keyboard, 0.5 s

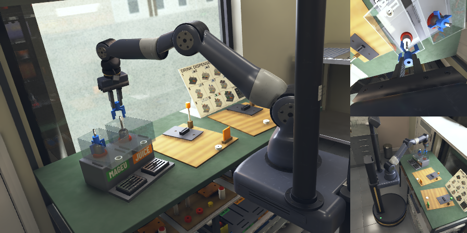R -286 342 1089, -10 98 14, -79 1 -61, 22. Base. Camera 620, -5 37 93, 99 13 0

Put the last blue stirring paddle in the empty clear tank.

> a1 f7 x21
